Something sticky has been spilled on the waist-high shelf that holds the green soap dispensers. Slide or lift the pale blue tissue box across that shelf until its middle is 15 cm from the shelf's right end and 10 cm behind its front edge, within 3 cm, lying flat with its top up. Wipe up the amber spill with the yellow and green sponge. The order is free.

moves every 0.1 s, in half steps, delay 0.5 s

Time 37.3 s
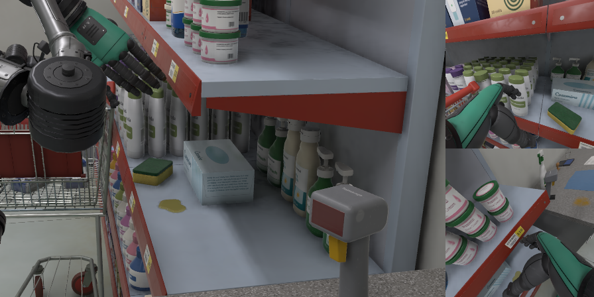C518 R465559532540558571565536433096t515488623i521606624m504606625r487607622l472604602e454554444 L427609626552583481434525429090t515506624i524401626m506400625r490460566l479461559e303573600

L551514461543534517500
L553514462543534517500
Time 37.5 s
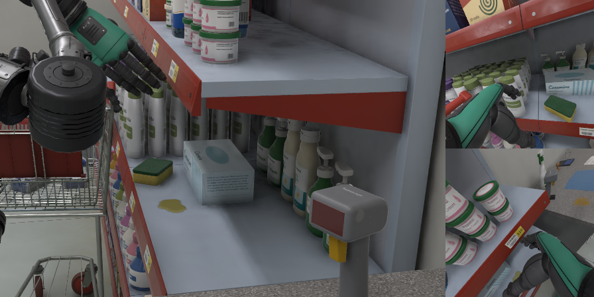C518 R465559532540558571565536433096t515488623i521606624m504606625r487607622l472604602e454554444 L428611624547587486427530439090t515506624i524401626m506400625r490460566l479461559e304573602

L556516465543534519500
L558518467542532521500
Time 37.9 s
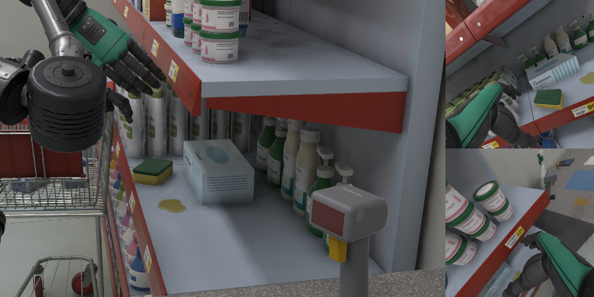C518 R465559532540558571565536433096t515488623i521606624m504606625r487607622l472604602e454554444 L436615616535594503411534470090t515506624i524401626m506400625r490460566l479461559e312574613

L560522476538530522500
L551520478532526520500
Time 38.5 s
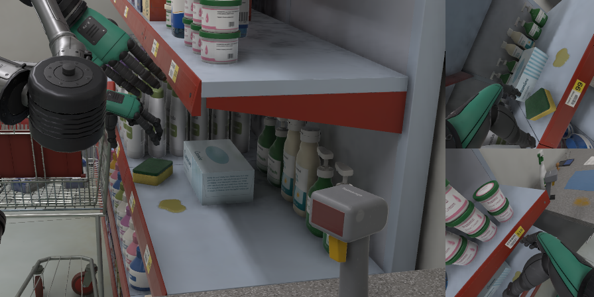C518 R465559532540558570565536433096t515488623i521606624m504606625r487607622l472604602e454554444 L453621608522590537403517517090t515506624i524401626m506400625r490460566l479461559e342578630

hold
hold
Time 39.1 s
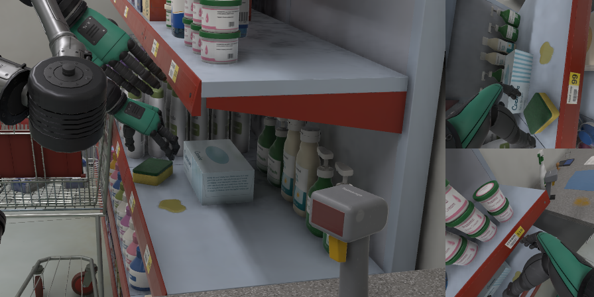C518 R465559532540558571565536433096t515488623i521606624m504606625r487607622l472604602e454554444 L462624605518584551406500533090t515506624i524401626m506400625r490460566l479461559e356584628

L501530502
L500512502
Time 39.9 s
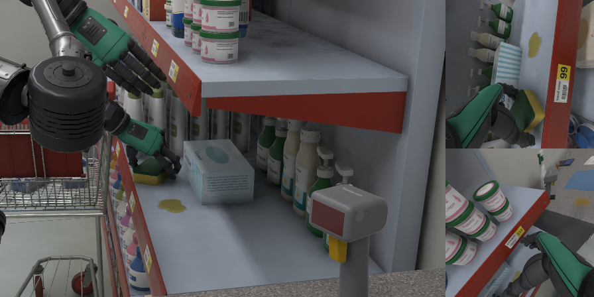C518 R465559532540558571565536433096t515488623i521606624m504606625r487607622l472604602e454554444 L463637607518584550406500534085t515503624i524403626m506403625r490460566l479461559e355586626

Lt500489500i500511500m500512500
Lt500489500i500511500m500512500
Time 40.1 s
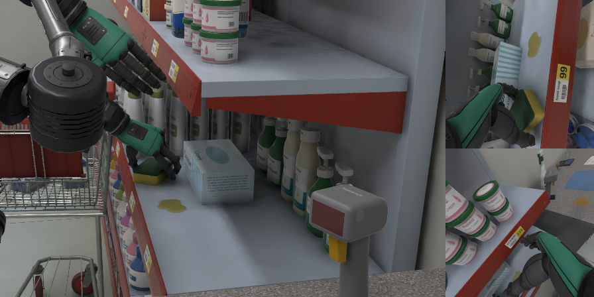C518 R465559532540558571565536433096t515488623i521606624m504606625r487607622l472604602e454554444 L463637607518584550406500534085t515503624i524403626m506403625r490460566l479461559e355586626

Lt500490500i500511500m500510500
Lt499500500i500505500m500506500
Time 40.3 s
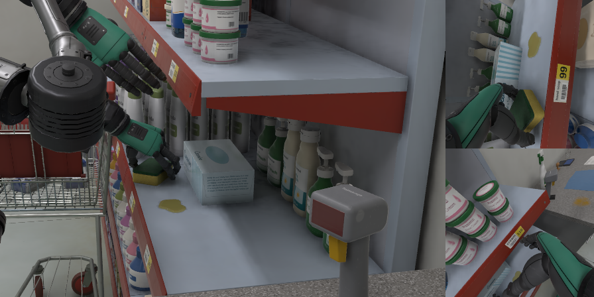C518 R465559532540558571565536433096t515488623i521606624m504606625r487607622l472604602e454554444 L463637607518584550406500534079t515500624i523406626m507406625r490460566l479461559e355586626

Lt500503500i500506500m500505500
L500496498t500492499i500504499m500505498
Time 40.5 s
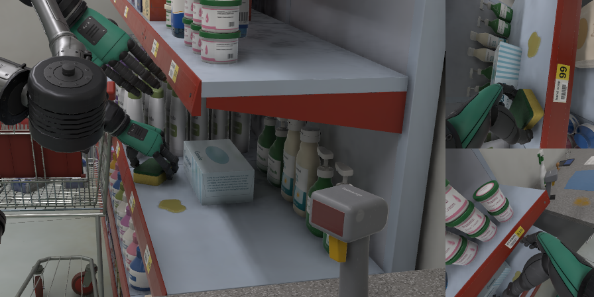C518 R465559532540558571565536433096t515488623i521606624m504606625r487607622l472604602e454554444 L463638607518584550406500534063t515492624i523413626m506414625r490460566l479461559e355586626

L503480488500502500500t501481498i499508498m500508497r500500497l500499498
L507462471500506500500t501473496i499510497m499511496l501500497
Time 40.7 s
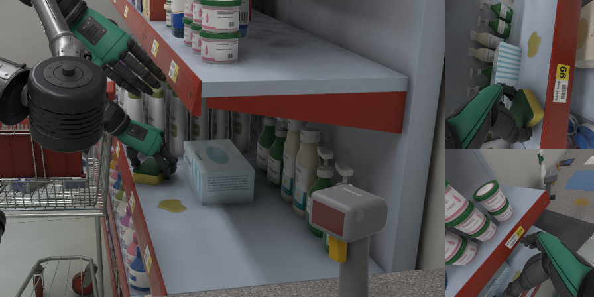C518 R465559532540558571565536433096t515488623i521606624m504606625r487607622l472604602e454554444 L463638607518584550406500534055t515489625i524419626m507420626r490460566l479461559e355586626

L514466444500516500500t501476496i499511498m499511497r500500497l501500497
L518484418500526500500t501480496i499511498m499511497r500500497l501499498
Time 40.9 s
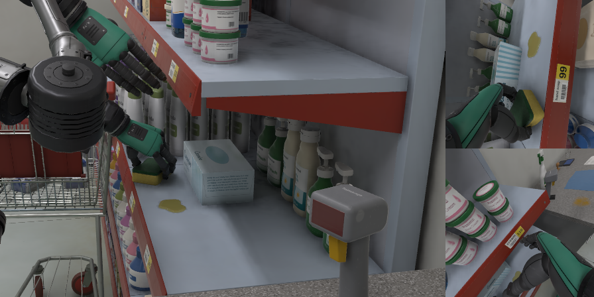C518 R465559532540558571565536433096t515488623i521606624m504606625r487607622l472604602e454554444 L463638607518584550406500534051t515489625i524423626m507423626r490460566l479461559e355586626

L522496404500532500500t501483497i499510499m500511498r500500497l500500498
L528498404500534500500t501485497r500500497l500500498
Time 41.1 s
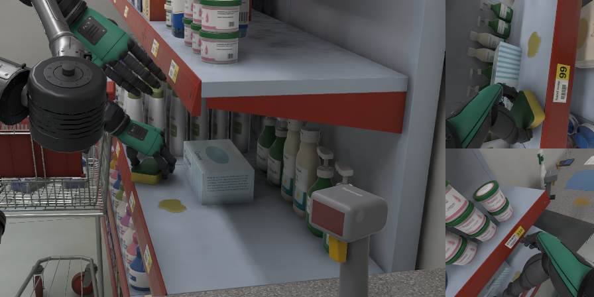C518 R465559532540558571565536433096t515488623i521606624m504606625r487607622l472604602e454554444 L463637607518584550406500534050t515490624i524425626m507425625r490460566l479461559e355586626

L534498407500534500500t501490498i500506499m500507499r500500497l500500498
L539500411500532500500t500493499i500505500r500499497l500499498
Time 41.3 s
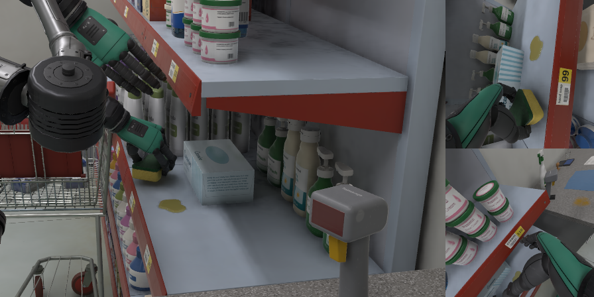C518 R465559532540558571565536433096t515488623i521606624m504606625r487607622l472604602e454554444 L463634604519584550406500535041t515483624i523427625m507427624r490460564l479461557e356586626

L544500416498530500500t500495500i500503500m500504500l500499498
L545500420498528500500t500497500i500503500m500504500
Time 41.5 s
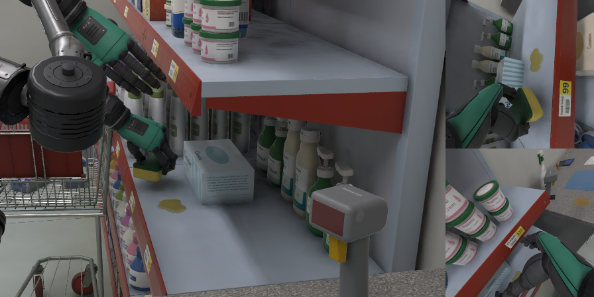C518 R465559532540558571565536433096t515488623i521606624m504606625r487607622l472604602e454554444 L466632596523584548410500543032t515477623i523431624m506430624r490460562l479461556e359588624

L536500437498522500500r500498500l500499500
L526500453500516500500t500495499m500504499r500499501l500500501
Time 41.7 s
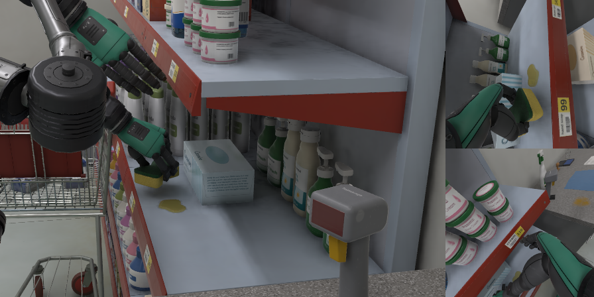C518 R465559532540558571565536433096t515488623i521606624m504606625r487607622l472604602e454554444 L468632586529584546416500554029t515476623i523432625m506432624r490460561l479461555e363590622

L514500477500510500500t500495499i500503499r500499502l500500502
Lr500500503l501501503
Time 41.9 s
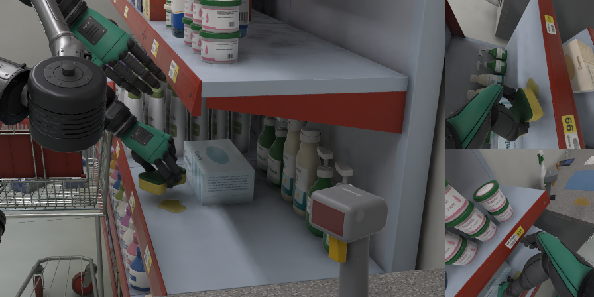C518 R465559532540558571565536433096t515488623i521606624m504606625r487607622l472604602e454554444 L474632574535584541424499565031t515478624i523432625m506432625r490460558l479460553e371593617

Lt500494500i500502500r500501503l501501503
Lm500503499r500501503l501501503
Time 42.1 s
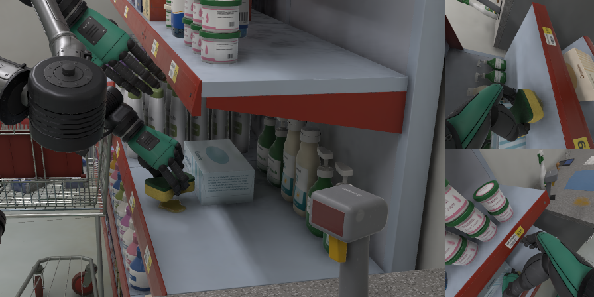C518 R465559532540558571565536433096t515488623i521606624m504606625r487607622l472604602e454554444 L477632568538584538429500571034t515480625i523432625m506431626r490460558l478460552e374593616

Lt501494500r500501503
Ll500500502
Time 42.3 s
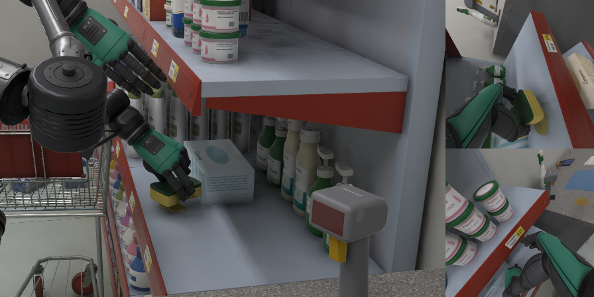C518 R465559532540558571565536433096t515488623i521606624m504606625r487607622l472604602e454554444 L481632563540584536434499575036t515483625i523432626m507431626r490458558l478459553e378594614

L500502500
L500512500r500500501
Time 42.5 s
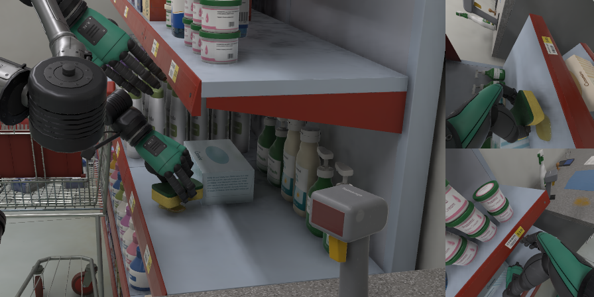C518 R465559532540558571565536433096t515488623i521606624m504606625r487607622l472604602e454554444 L481632562541584535435499576038t515484624i524431625m507431626r490458560l478460554e379593613

L498524500
L498530500
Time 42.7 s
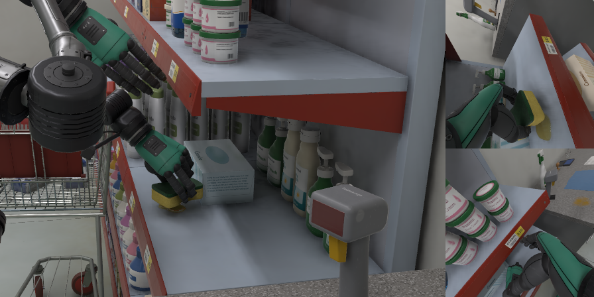C518 R465559532540558571565536433096t515488623i521606624m504606625r487607622l472604602e454554444 L481632562541584535435500576040t514485625i524430626m507431626r490459562l479460556e379593613

L500528500l500500501
L500516500
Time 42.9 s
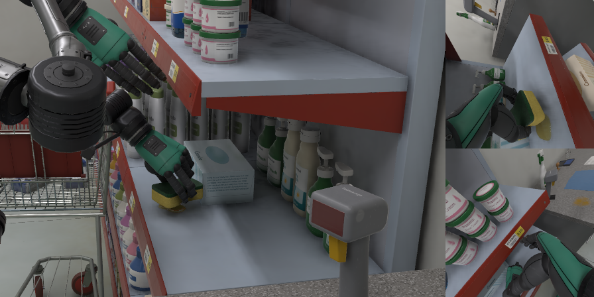C518 R465559532540558571565536433096t515488623i521606624m504606625r487607622l472604602e454554444 L481632562541584535435500576041t515486625i524430626m507430626r490460563l479461557e379593613

hold
L500504500500500500500r500500501
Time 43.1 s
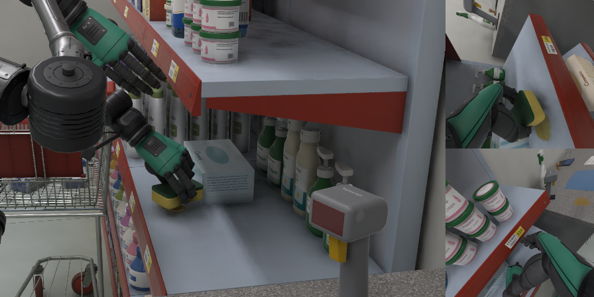C518 R465559532540558571565536433096t515488623i521606624m504606625r487607622l472604602e454554444 L481633562541584535435500576041t515486625i524430626m507430626r490460564l479460558e379594613

L503504497
L505504495
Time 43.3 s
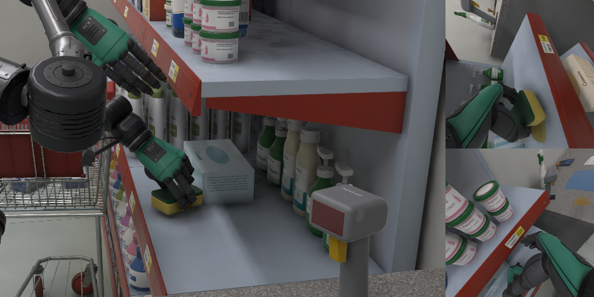C518 R465559532540558571565536433096t515488623i521606624m504606625r487607622l472604602e454554444 L481636562541584535435500576041t515486625i524430626m507430626r490460564l479460558e378594613

L506504493
L506504491
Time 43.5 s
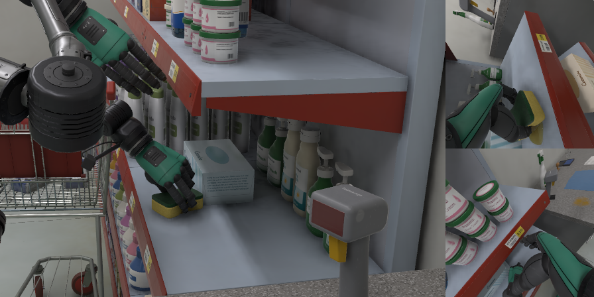C518 R465559532540558571565536433096t515488623i521606624m504606625r487607622l472604602e454554444 L481638562541584535435500576041t515486625i523431626m507430626r490460564l479461559e378595612

L506502493
L494488507
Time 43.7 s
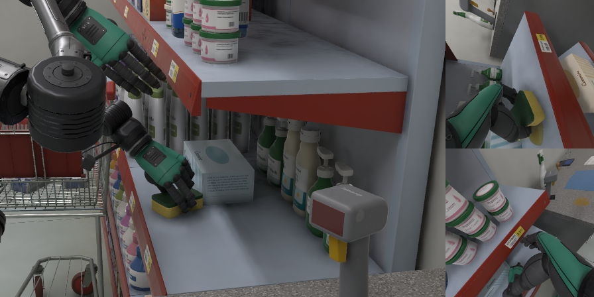C518 R465559532540558571565536433096t515488623i521606624m504606625r487607622l472604602e454554444 L481638562541584535435500576041t515486625i523431626m507430626r490460565l479461559e378595612

L480474524
L459476548
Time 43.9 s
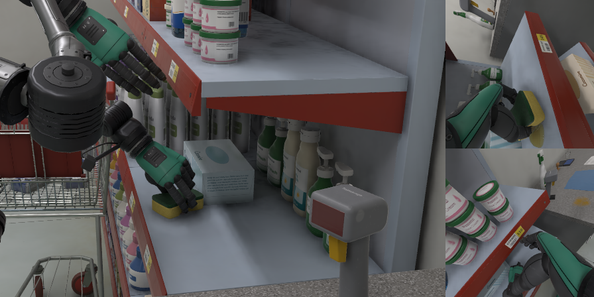C518 R465559532540558571565536433096t515488623i521606624m504606625r487607622l472604602e454554444 L482638561541584535435500576040t515486625i523432626m507430626r490460565l479460559e379595612

L448492559
L457514549
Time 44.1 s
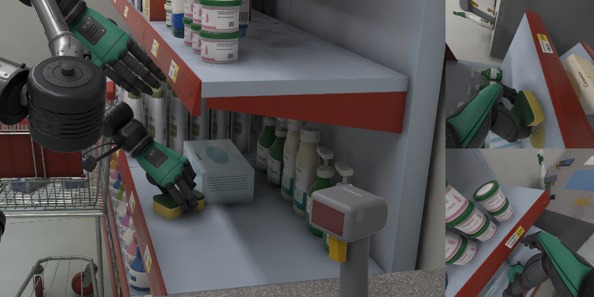C518 R465559532540558571565536433096t515488623i521606624m504606625r487607622l472604602e454554444 L482638560541584535435500576040t515486625i523433625m507430626r490460565l479460559e380595611

L477528527
L491524510
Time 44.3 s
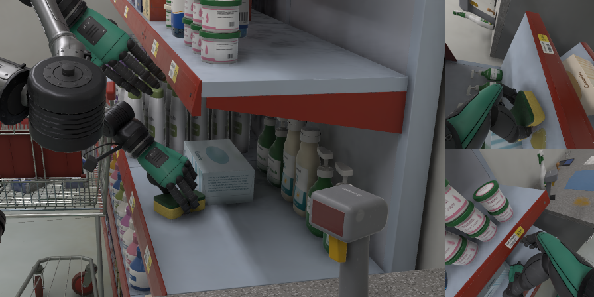C518 R465559532540558571565536433096t515488623i521606624m504606625r487607622l472604602e454554444 L482637561541584535435500576041t515486625i524431626m507430626r490460565l479460559e379595611

hold
L502504500
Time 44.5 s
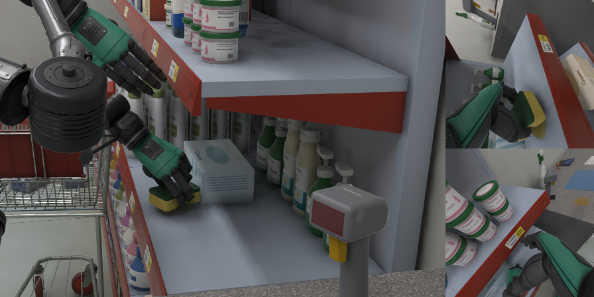C518 R465559532540558571565536433096t515488623i521606624m504606625r487607622l472604602e454554443 L477634567541584535435500576041t515486625i524430626m507430626r490460565l479460559e372591619

L502504499
L505504495
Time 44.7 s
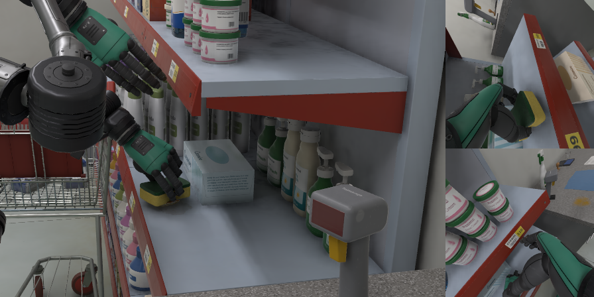C518 R465559532540558571566536433096t515488623i521606624m504606625r487607622l472604602e454554443 L473635571541584535435500576041t515486625i524430626m507430626r490460565l479460559e370590620

L508504492
L511504488
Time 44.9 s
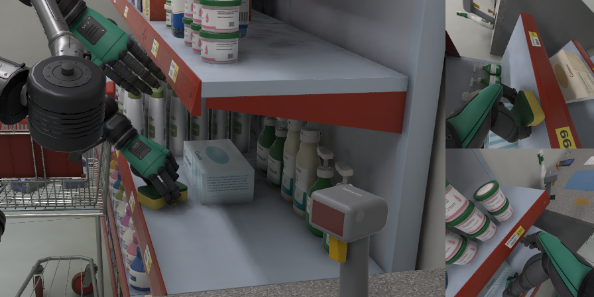C518 R465559532540558571565536433096t515488623i521606624m504606625r487607622l472604602e454554444 L472638572542584535435501576041t515486625i523430626m507430626r490460565l479460559e368590621

L512504486
L512504484
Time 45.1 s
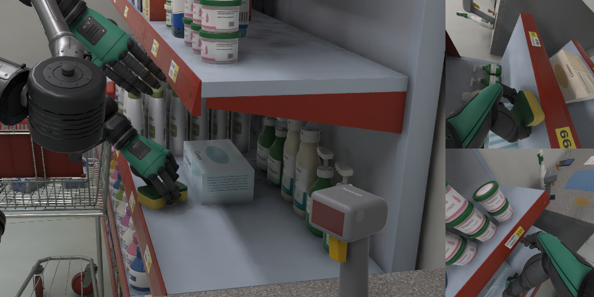C518 R465559532540558571565536433096t515488623i521606624m504606625r487607622l472604602e454554443 L473638572541584535435501576041t515486625i523431626m507430626r490460565l479460559e369590621

L515504483
L517504482
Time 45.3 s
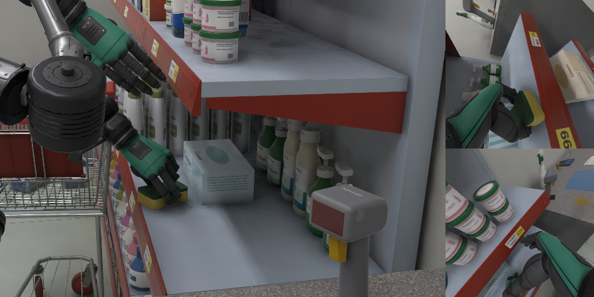C518 R465559532540558571566536433096t515488623i521606624m504606625r487607622l472604602e454554444 L473638571541584535435501576040t515486625i523432626m507430626r490460565l479460559e369591621

L517504480
L518504478
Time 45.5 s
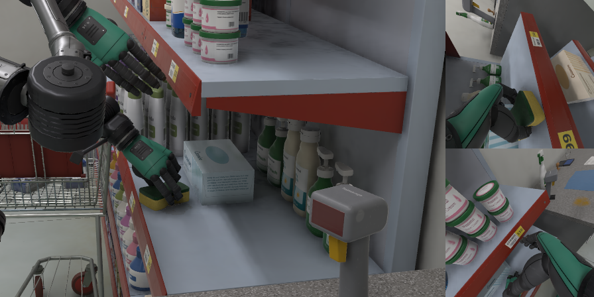C518 R465559532540558571565536433096t515488623i521606624m504606625r487607622l472604602e454554444 L474638570541584535435500576040t515486625i523432626m507430626r490460565l479460559e370591620

L518504476
L521504474
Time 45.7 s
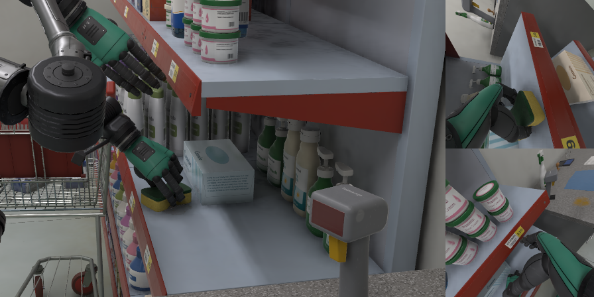C518 R465559532540558571565536433096t515488623i521606624m504606625r487607622l472604602e454554444 L475638569541584535435500576040t515486625i523433625m507430626r490460565l479460559e372592618

L521504474
L515504483
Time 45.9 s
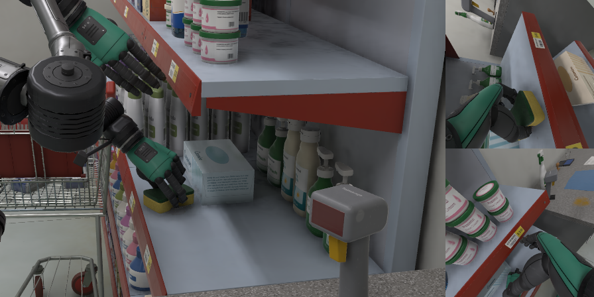C518 R465559532540558571565536433096t515488623i521606624m504606625r487607622l472604602e454554444 L477638567541584535435500576040t515486625i523433625m507430626r490460565l479460559e373593617

hold
hold
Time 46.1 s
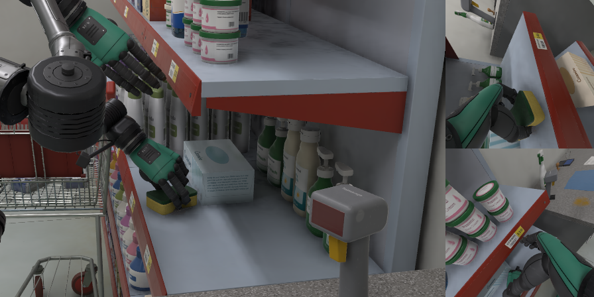C518 R465559532540558571565536433096t515488623i521606624m504606625r487607622l472604602e454554444 L479638565541584535435500576040t515486625i523433625m507430626r490460565l479460559e376594614

L500504498
hold
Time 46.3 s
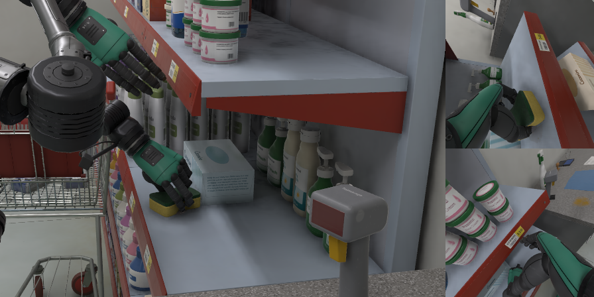C518 R465559532540558571565536433096t515488623i521606624m504606625r487607622l472604602e454554444 L480638563541584535435500576040t515486625i523433625m507430626r490460565l479460559e377594613

hold
hold
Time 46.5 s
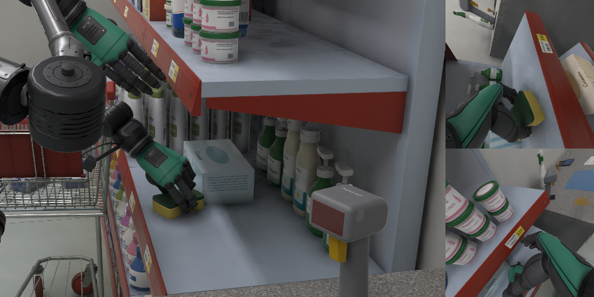C518 R465559532540558571565536433096t515488623i521606624m504606625r487607622l472604602e454554444 L482638561541584535435500576040t515486625i523433625m507430626r490460565l479460559e379595611

L495480511500496500500
L488460530500492500500
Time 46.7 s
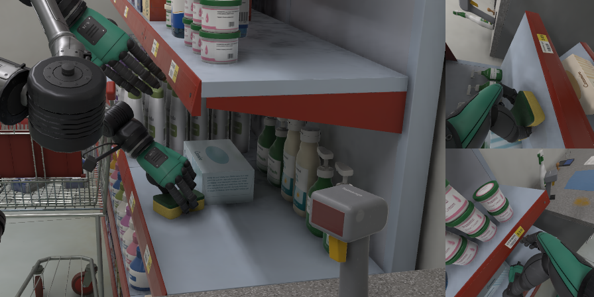C518 R465559532540558571565536433096t515488623i521606624m504606625r487607622l472604602e454554444 L482638561541584535435500576040t515486625i523433625m507430626r490460565l479460559e379595611

L479462561500482500500
L466482586500472502500
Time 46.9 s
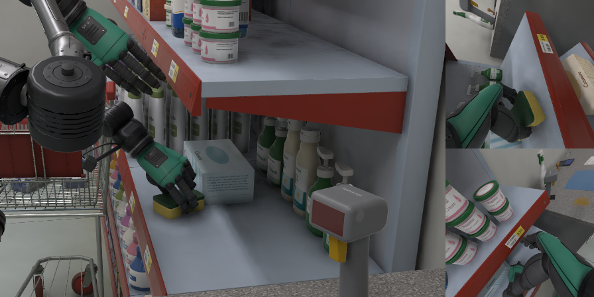C518 R465559532540558571565536433096t515488623i521606624m504606625r487607622l472604602e454554444 L482638561541584535435500576040t515486625i523433625m507430626r490460565l479460559e379595611

L461494599500464502500
L460498601502464500500
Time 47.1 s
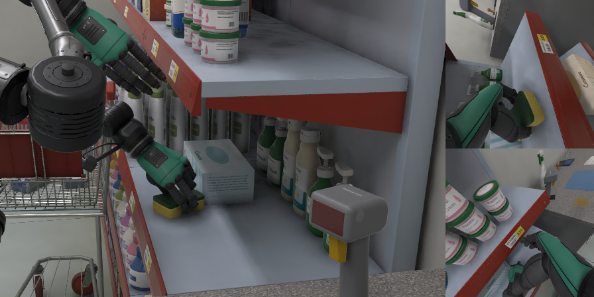C518 R465559532540558571565536433096t515488623i521606624m504606625r487607622l472604602e454554444 L482638561541584535435500576040t515486625i523433625m507430626r490460565l479460559e379595611

L460500601502464500500
L460502601502464500500e451478531
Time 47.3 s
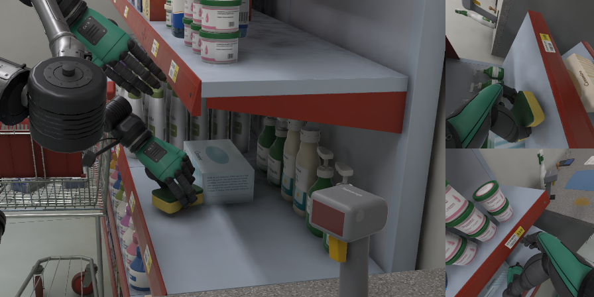C518 R465559532540558571565536433096t515488623i521606624m504606625r487607622l472604602e454554444 L481634563541584536433501574041t515486625i524431626m507430626r490460565l479460559e378594613

L464506596500466500500
L468514585500470500500
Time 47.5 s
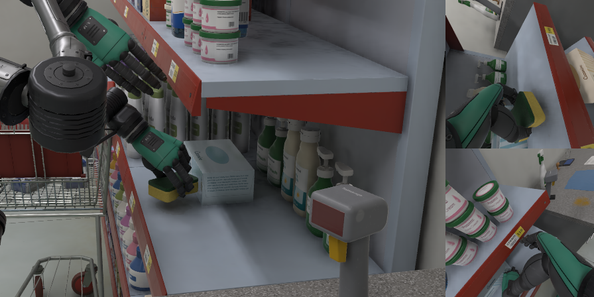C518 R465559532540558571565536433096t515488623i521606624m504606625r487607622l472604602e454554443 L478632572537584539427501568041t515486625i524430626m507430626r490460565l479460559e373593617

L479526559502480500500
L488534530
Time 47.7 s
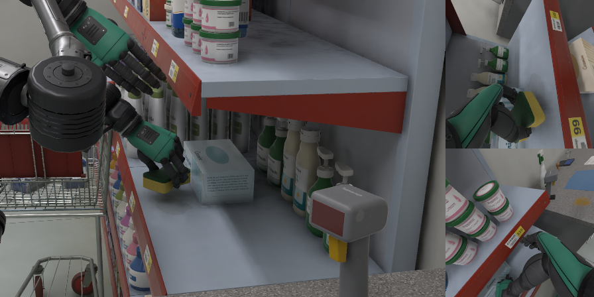C518 R465559532540558571566536433096t515488623i521606624m504606625r487607622l472604602e454554443 L473632583531585543418501558041t515486625i524430626m507430626r490460565l479460559e367591620

L496524509
L498510501
